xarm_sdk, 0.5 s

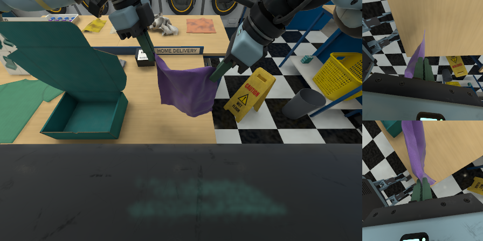R 402 -93 335, 12 39 -91, 93 -36 -3, 2. L 492 91 336, -8 -25 -96, 95 -30 0, 2. Base. Head 0 60. Camera 132 0 560, 50 0 -87, 0 -100 0
right.set_servo_cartesian([402.0, -93.3, 334.7, -178.2, -23.8, 68.2])
right.set_gripper_position(18)
left.set_servo_cartesian([491.9, 90.7, 336.1, -179.9, 15.4, 72.6])
left.set_gripper_position(14)
base.move(0.0, 0.0, 0.0)
head.move(-0.1, 60.1)

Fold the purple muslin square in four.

right.set_servo_cartesian([374.3, -96.7, 326.2, -178.6, -17.5, 50.9])
right.set_gripper_position(40)
left.set_servo_cartesian([520.1, 65.3, 324.5, -179.9, 11.6, 54.0])
left.set_gripper_position(0)
base.move(0.0, 0.2, 0.0)
